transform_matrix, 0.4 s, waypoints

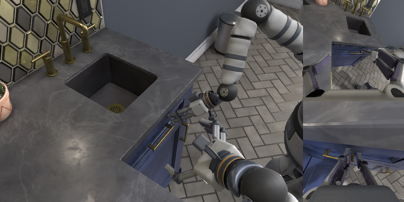R 472 -5 813, 72 14 -68, -5 -97 -24, 16. L 382 300 1071, 61 -57 -55, -43 -82 37, 120. Camera 352 670 1593, 21 -67 -72, -95 -31 1
right matrix: 0.688 -0.046 0.724 0.472 -0.207 -0.969 0.135 -0.005 0.695 -0.243 -0.676 0.813; gripper: 0.016
left matrix: 0.660 -0.434 0.613 0.382 -0.008 -0.820 -0.572 0.300 0.751 0.373 -0.545 1.071; gripper: 0.120

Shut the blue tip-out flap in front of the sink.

right matrix: 0.688 -0.046 0.724 0.434 -0.207 -0.969 0.135 -0.010 0.695 -0.243 -0.676 0.845; gripper: 0.056
left matrix: 0.660 -0.434 0.613 0.382 -0.008 -0.820 -0.572 0.300 0.751 0.372 -0.545 1.072
